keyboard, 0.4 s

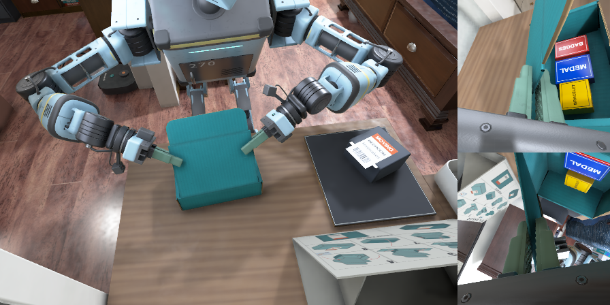R -167 556 395, 89 43 -18, -13 60 79, 7. L 9 557 427, -80 43 -42, -9 60 79, 6. Base. Camera 708, -5 80 60, 100 7 0

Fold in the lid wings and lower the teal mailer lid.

R> a1 x6 L> d14 r49 s3 i7 q4 l8 z18
